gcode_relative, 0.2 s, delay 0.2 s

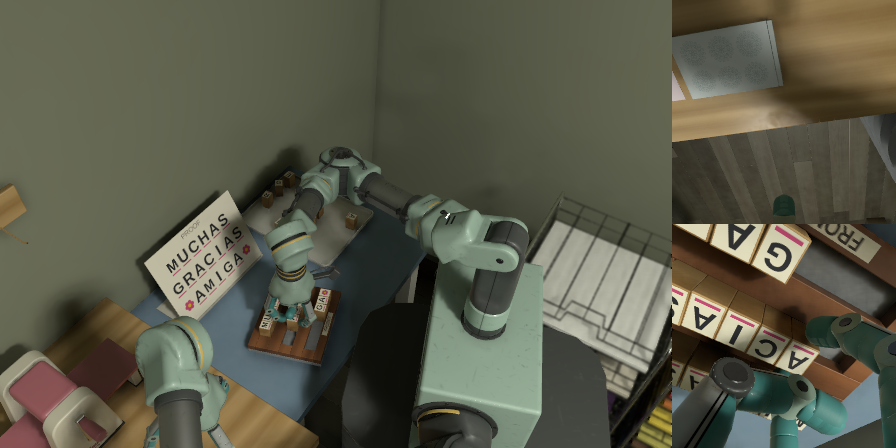R 386 -147 53, 1 -1 -100, 3 100 -1, 34, tips 0 27 106, 21 12 146, -21 12 147. L 411 227 248, 0 0 -100, 0 -100 0, 142, tips 0 82 147, 71 -41 147, -71 -41 147. Base. Camera 119 580 1161, 16 -66 -73, -97 -23 0

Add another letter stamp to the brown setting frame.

T1 G91 G1 X7.0 Y-16.0 Z13.3 A0.2 B0.1 C-4.9 S34.4
